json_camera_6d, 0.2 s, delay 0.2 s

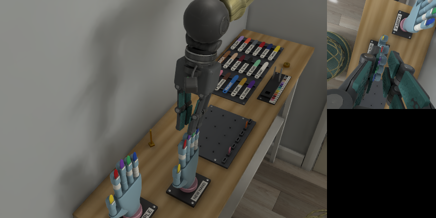R 59 28 761, -10 85 51, -84 -35 42, 16. Camera 791, -3 -74 -67
{"arm": {"position": [0.059, 0.028, 0.761], "rotation": [-0.535, 0.388, -0.751, -0.839, -0.345, 0.420], "gripper": 0.016}}

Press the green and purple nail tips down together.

{"arm": {"position": [0.059, 0.028, 0.763], "rotation": [-0.536, 0.390, -0.749, -0.839, -0.343, 0.422], "gripper": 0.016}}
